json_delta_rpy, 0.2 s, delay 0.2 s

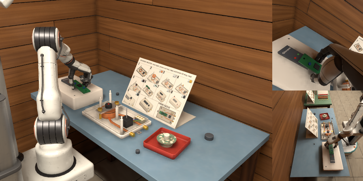R 494 458 102, -1 12 -99, 100 -2 -1, 62, tips 21 25 177, 33 108 178, 9 108 178, -14 57 94, -31 55 85. Base. Camera -384 -929 787, 64 65 -41, 72 -70 2

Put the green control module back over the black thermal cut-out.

{"arm": {"grip": 0.39, "thumb": {"thumb_x": -0.3, "thumb_y": 5.4, "thumb_z": -0.1}, "index": {"index_x": 0.0, "index_y": -6.2, "index_z": 0.0}, "middle": {"middle_x": 0.0, "middle_y": -5.5, "middle_z": -0.2}}}
